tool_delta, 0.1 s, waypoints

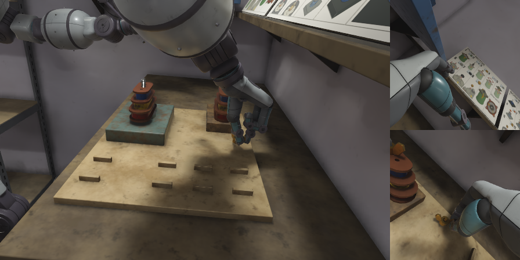R 144 292 584, 1 100 0, 97 -1 26, 0, tips 21 48 153, 26 68 155, 9 54 83. L -74 29 921, 70 -8 -71, -65 34 -68, 119, tips 21 13 152, 30 -130 154, 6 -130 154. Camera 350, 3 43 90, 100 -7 0

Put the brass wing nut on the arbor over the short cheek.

R500500491500500501500t501512495i502487495m500500498 L500500500
